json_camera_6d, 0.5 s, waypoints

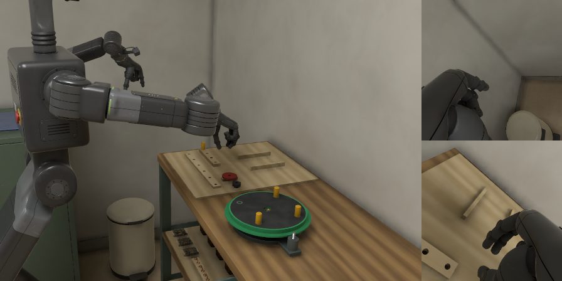R 49 16 1594, -2 93 37, 90 -15 41, 23, tips 15 28 124, 24 66 125, 7 66 125, -10 40 66, -21 39 59. L -323 -225 1867, -3 94 35, -49 29 -82, 72, tips 15 12 123, 16 -106 124, 6 -44 74, -10 -40 66, -21 -39 59. Base. Camera 668, 3 -94 -35
{"right": {"position": [0.049, 0.016, 1.594], "rotation": [-0.432, -0.338, 0.836, 0.902, -0.145, 0.407], "gripper": 0.023, "thumb": [0.015, 0.028, 0.124], "index": [0.024, 0.066, 0.125], "middle": [0.007, 0.066, 0.125], "ring": [-0.010, 0.040, 0.066], "little": [-0.021, 0.039, 0.059]}, "left": {"position": [-0.323, -0.225, 1.867], "rotation": [0.873, 0.191, -0.449, -0.487, 0.292, -0.823], "gripper": 0.072, "thumb": [0.015, 0.012, 0.123], "index": [0.016, -0.106, 0.124], "middle": [0.006, -0.044, 0.074], "ring": [-0.010, -0.040, 0.066], "little": [-0.021, -0.039, 0.059]}, "base": [0.000, 0.000, 0.000]}

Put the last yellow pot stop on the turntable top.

{"right": {"position": [-0.007, -0.017, 1.702], "rotation": [-0.609, -0.296, 0.736, 0.793, -0.204, 0.574], "gripper": 0.023, "thumb": [0.015, 0.027, 0.125], "index": [0.024, 0.066, 0.125], "middle": [0.007, 0.065, 0.125], "ring": [-0.010, 0.040, 0.066], "little": [-0.021, 0.039, 0.059]}, "left": {"position": [-0.323, -0.225, 1.867], "rotation": [0.873, 0.191, -0.450, -0.488, 0.292, -0.823], "gripper": 0.072, "thumb": [0.015, 0.013, 0.123], "index": [0.015, -0.106, 0.123], "middle": [0.006, -0.044, 0.074], "ring": [-0.010, -0.040, 0.066], "little": [-0.021, -0.039, 0.059]}, "base": [0.000, 0.000, 0.000]}
